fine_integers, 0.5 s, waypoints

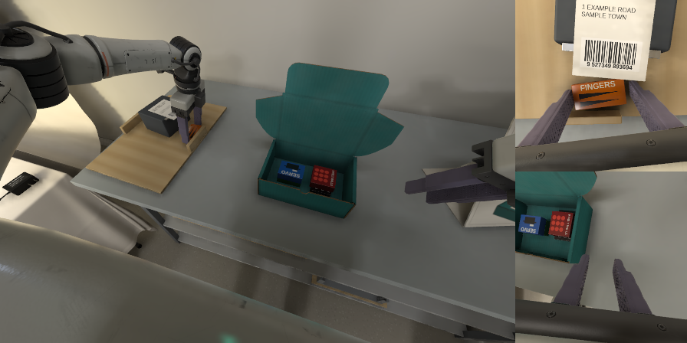R 429 -226 161, 31 30 -90, 2 -95 -31, 39. L 588 401 29, -1 21 -98, 100 7 0, 88. Base. Head 17 52. Camera 142 22 484, 59 18 -79, 29 -96 0
42906,-22573,16082,-27924,466,-4476,3857,58848,40062,2869,-20387,-21763,-2127,8805,0,0,0,2980,9079

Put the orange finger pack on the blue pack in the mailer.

42901,-22569,16079,-27924,464,-4475,3857,58829,39965,3522,-20376,-21788,-2149,7036,2,-4,2,2959,9075
